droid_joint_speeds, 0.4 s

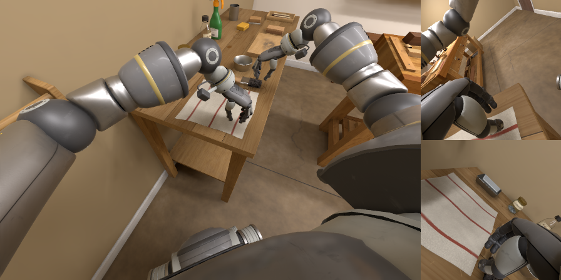R joints 59 57 -25 79 86 -77 -41, 643 -399 954, 0 0 -100, 71 71 0, 19, tips 13 24 105, 18 55 105, 3 55 105, -10 56 102, -24 57 92. L joints 90 -2 -80 79 97 -69 -44, 488 -214 944, 0 1 -100, 49 87 1, 19, tips 13 -24 105, 18 -55 105, 3 -55 105, -10 -56 102, -23 -57 92. Torso joints 209. Camera 213 -25 1296, 53 -20 -82, -35 -94 0

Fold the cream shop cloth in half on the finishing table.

[0.02, -0.17, -0.07, -0.30, -0.04, 0.07, -0.28, 0.77, 0.000, 0.000, 0.000, 0.000, 0.000, 0.000, 0.000, 0.000, 0.000, 0.000, 0.000, 0.000, 0.000, 0.000, 0.000, 0.03, -0.23, -0.25, -0.39, 0.32, -0.02, -0.66, 0.77, 0.000, 0.000, 0.000, 0.000, 0.000, 0.000, 0.000, 0.000, 0.000, 0.000, 0.000, 0.000, 0.000, 0.000, 0.000, 0.001]
